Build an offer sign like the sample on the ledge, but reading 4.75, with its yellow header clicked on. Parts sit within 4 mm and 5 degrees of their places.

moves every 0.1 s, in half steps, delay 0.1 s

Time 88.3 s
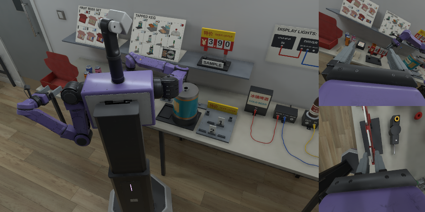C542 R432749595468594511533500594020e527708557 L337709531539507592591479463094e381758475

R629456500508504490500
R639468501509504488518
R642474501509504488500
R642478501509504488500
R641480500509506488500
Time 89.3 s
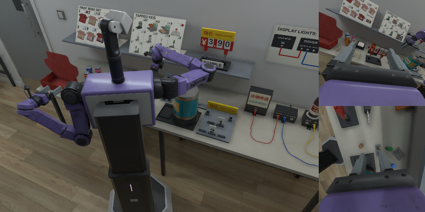C542 R487734596485595526537481591038e564695535 L338709531539507592591480463094e381757475

R644498498505506485500
R644506498504506488500
R642512497502504492500
R641518495
R638524495500502496500
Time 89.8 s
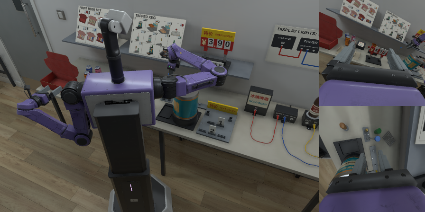C542 R517734596495595530538474589038e575689516 L338709531539507592591480463094e382757475

R636532491499502498500
R632538489497504502500
R628544482496502505500
R625550477494502506500
R622554469494500509500
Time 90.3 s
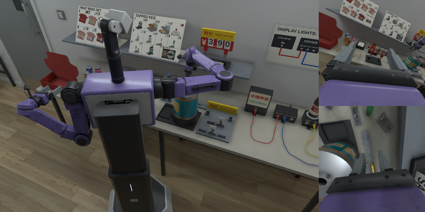C542 R546741594495596528539476589038e579685501 L338709531539507592591480463094e382757475

R620558466495500510500
R615562462494500513500
R613566458492500514500
R608568454492500514500
R607570453491500515500
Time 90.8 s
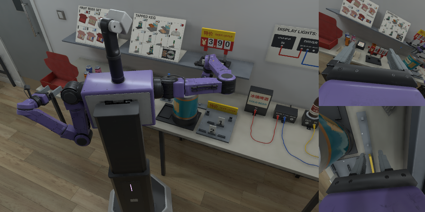C542 R571754587487596524541483590038e579684492 L338709531539507592591480463094e382757475

R603572450491500515500
R602574451491500515500
R598578453492498514500
R595584455492498514500
R578582463493498511500
